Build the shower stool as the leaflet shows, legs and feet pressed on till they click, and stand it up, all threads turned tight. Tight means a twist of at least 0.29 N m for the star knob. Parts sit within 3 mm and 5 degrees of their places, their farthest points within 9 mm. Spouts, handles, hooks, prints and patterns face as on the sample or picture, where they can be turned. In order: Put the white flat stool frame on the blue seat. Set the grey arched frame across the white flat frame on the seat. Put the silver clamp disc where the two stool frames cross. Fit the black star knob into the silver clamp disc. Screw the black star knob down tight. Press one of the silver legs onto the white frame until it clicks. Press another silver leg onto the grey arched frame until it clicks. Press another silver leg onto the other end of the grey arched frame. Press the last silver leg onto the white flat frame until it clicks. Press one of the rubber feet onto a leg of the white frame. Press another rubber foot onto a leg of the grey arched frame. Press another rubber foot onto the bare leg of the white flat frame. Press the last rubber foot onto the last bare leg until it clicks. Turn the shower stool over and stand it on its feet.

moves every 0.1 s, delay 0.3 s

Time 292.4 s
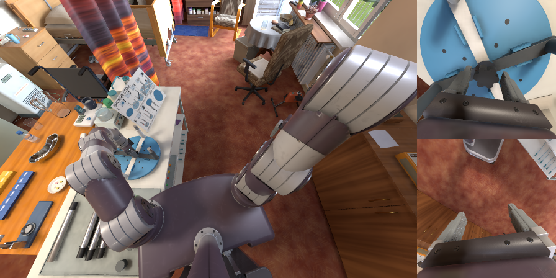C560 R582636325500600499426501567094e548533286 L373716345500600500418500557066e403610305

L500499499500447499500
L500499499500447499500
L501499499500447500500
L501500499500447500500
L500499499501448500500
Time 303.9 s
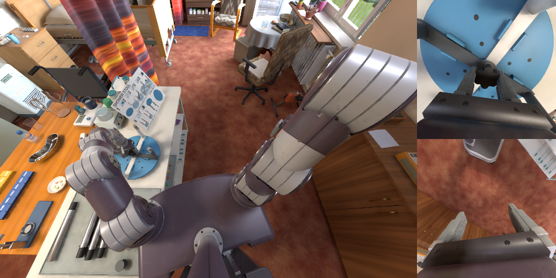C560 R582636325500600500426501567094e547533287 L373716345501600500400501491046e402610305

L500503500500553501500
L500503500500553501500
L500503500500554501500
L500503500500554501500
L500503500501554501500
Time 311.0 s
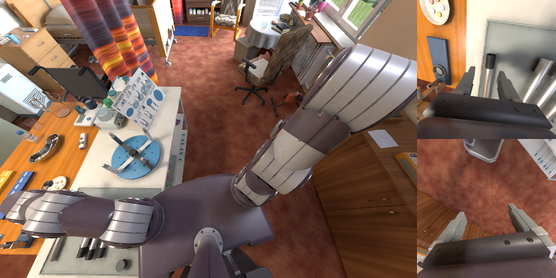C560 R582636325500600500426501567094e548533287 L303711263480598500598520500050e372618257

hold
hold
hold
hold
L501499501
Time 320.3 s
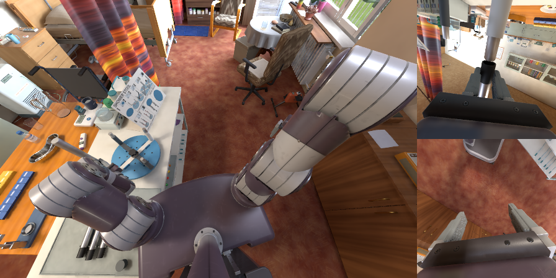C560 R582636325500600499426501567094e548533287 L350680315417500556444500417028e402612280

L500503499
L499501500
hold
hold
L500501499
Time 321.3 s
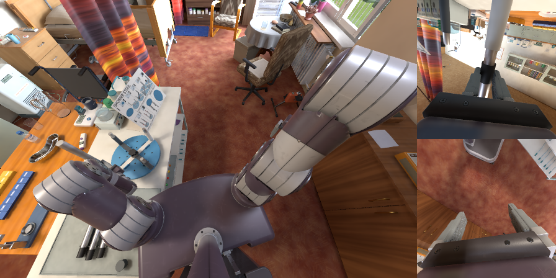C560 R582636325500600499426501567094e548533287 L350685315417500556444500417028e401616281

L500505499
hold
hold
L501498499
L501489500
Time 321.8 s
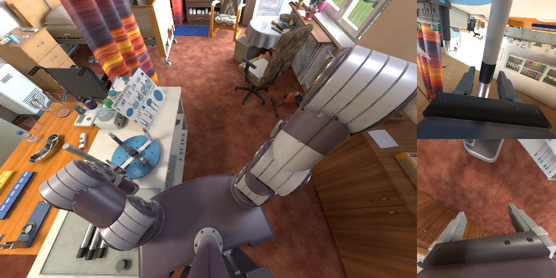C560 R582636325500600499426501567094e548533287 L350690315417499556444500417050e401622280

L501477500
L500462499
L500451499
L500444499
L500442500
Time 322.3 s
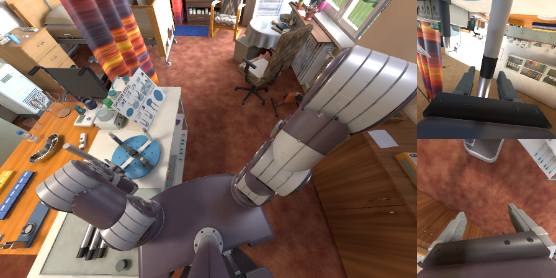C560 R582636325500600499426501567094e548533287 L351684315417500556444500417050e402612280

L500442500
L500442500
L500442499
L500442500
L499447500
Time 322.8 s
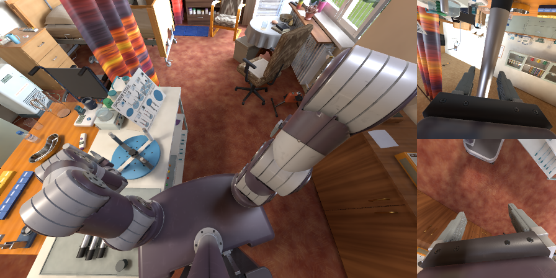C560 R582636325500600499426501567094e548533287 L350654315417501556444500417050e408583276

Re500501500 L498453501e516461488
Re500502500 L496466502e506471495
Re500502499 L494478503e501482499
L494488503e501491499
L496494503500500500460e501496499
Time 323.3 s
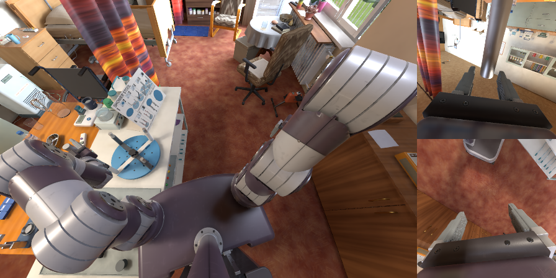C560 R582636325500600499426501567094e547534287 L350628315417500556444500417050e416563270

L498497502500500500460e499499500
L499501500500500500468e498502501
L500504499e497504502
L500506499e496505502
L500508500e494507505
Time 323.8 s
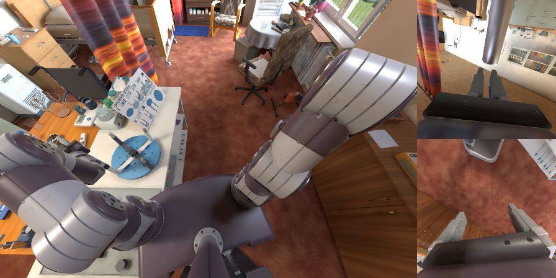C560 R582637325500600500426501567094e548534286 L348622317417500556444500417010e417558269

L500511500
L500512499
L500513499
L501516499500500500500
L501521499
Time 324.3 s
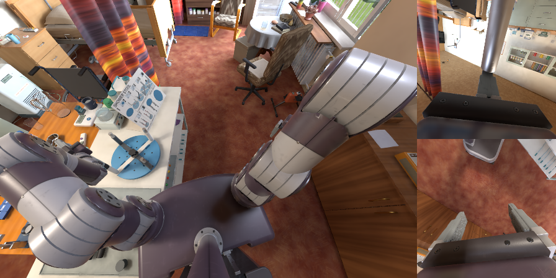C560 R582636325500600500426501567094e547534286 L348626317417500556444500417000e414561271

L500524500
L499526500
hold
R495499503 L495503503500500499510
L495503503500500499505
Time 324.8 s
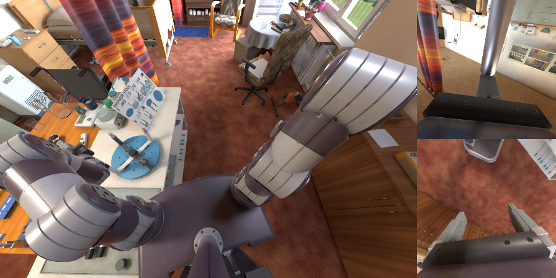C560 R581637325500600500426500567094e545534288 L346627318417495556444500417000e409565275

hold
hold
hold
hold
L499502500
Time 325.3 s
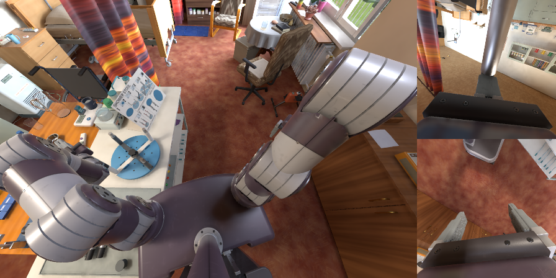C560 R582636325500600500426501567094e547534286 L347626317417494555444500417001e412564273

L499501500
L500500500
L500498499
L500495499
L499491493499497499500
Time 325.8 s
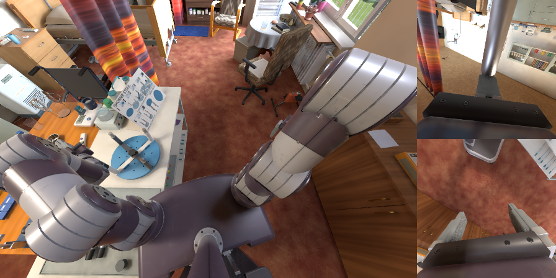C560 R582637325500600500426500567094e547534287 L347627317417495556444500417000e412564273

L499488484497494498537
L499489471495489495500
Re500501500 L497493456493482492500e513473490
Re500502500 L497503446492478489500e506474495
L496514441491475487500
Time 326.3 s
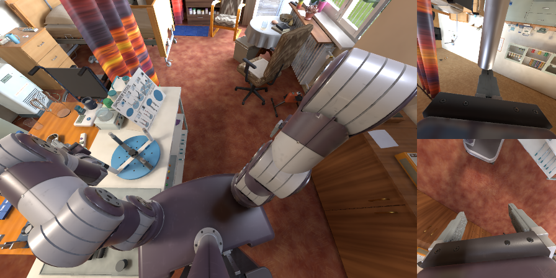C560 R582636325500600499426501567094e548534286 L346623312413499550450499413024e417557269

L496526442492474485500
L498536445494474483500
L500544448495474482500
L501548450497473481500
L502549452499473481500
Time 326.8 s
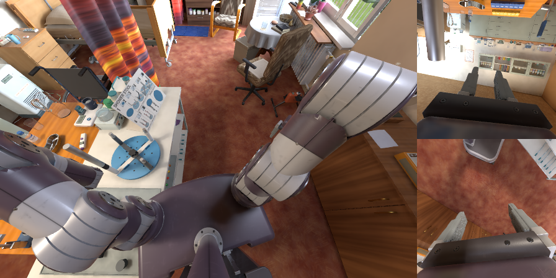C560 R582637325500600499426501567094e547535286 L345628286403522514484493402037e419550266

L503548454501473481500
L504546456504474482500
L504544459506473484500
L505542460507473485500
L506541462509473486500
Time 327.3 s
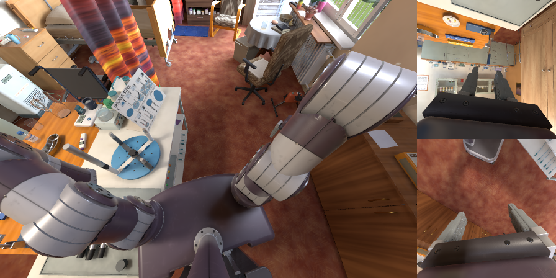C560 R582637325500600499426500567094e547535286 L346655257424556466532487406037e405557269

L506540464511473488500
L505538466512473490500
L504537467513473492500
L504535469514474494500
L504535470514474497500
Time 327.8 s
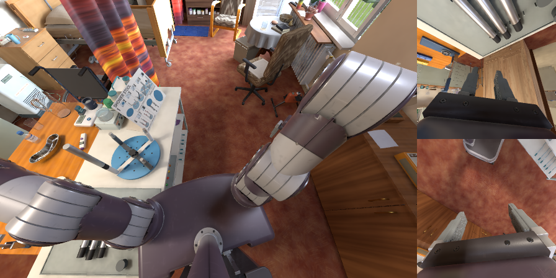C560 R582637325500600499426500567094e547535286 L348676239460576449568487428037e391565263

L503535470514473499500
L502534471514475500500
L502534474513477502500
L501531479510481503500
L501526485507487503500
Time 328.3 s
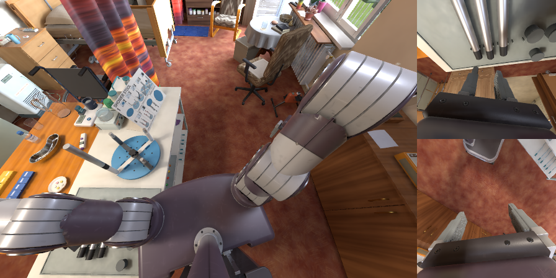C560 R582637325500600500426500567094e548535286 L350697222493591459595493468037e377578247

L501519492504492502500
L500510497
L500504500
hold
hold
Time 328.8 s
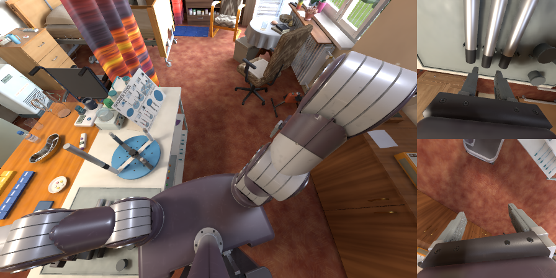C560 R583637325500600500426500567094e548535287 L351713212500597475600500499037e373591232

hold
hold
hold
L501499501
hold
L501499501
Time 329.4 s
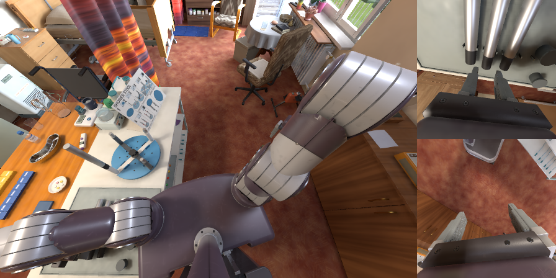C560 R583637325500600500426501567094e548535287 L351714212500597474600500499037e373592232

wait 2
L501504500
L501510499
L501517499
L501522499
L501523499500501500500
L500521499
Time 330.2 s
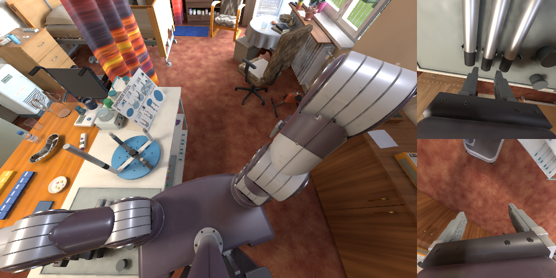C560 R582637325500600500426501567094e548535287 L351716212500597474600500499037e372594232

L500516500
L500511500
L500506501
L501502501
hold
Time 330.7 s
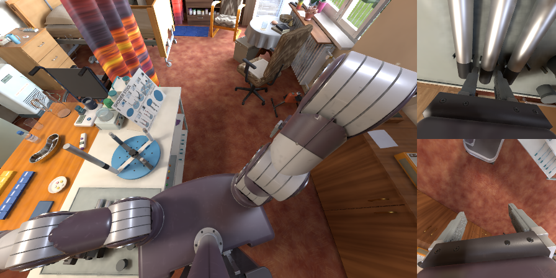C560 R583637325500600500426501567094e548535287 L351729211500597475600499498037e371607231

hold
hold
L501499500500500500463
hold
hold
